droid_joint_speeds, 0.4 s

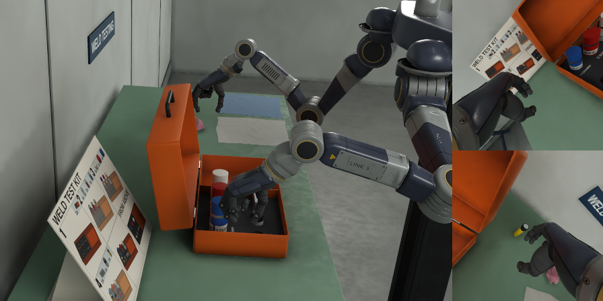R joints 26 39 -9 85 16 -88 -13, 580 -334 187, 0 0 -100, 100 1 0, 51, tips 15 14 124, 24 80 125, 6 80 125, -10 40 66, -22 39 59. L joints 84 66 -76 93 74 -68 -13, 483 407 203, 0 0 -100, -97 25 0, 26, tips 15 -26 124, 23 -67 125, 6 -67 125, -10 -40 66, -22 -39 60. Torso joints 636. Base. Camera 569 1501 837, -3 -92 -40, -100 0 7

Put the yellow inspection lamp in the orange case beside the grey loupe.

[-0.20, 0.56, 0.00, -1.05, -0.01, 0.50, 0.01, 0.46, 0.000, 0.000, 0.000, 0.000, 0.000, 0.000, 0.000, 0.000, 0.000, 0.000, 0.000, 0.000, 0.000, 0.000, 0.000, 0.00, 0.00, 0.00, 0.01, 0.00, 0.00, 0.00, 0.73, 0.000, 0.000, 0.000, 0.000, 0.000, 0.000, 0.000, 0.000, 0.000, 0.000, 0.000, 0.000, 0.000, 0.000, 0.000, 0.000, 0.000, 0.000, 0.000]
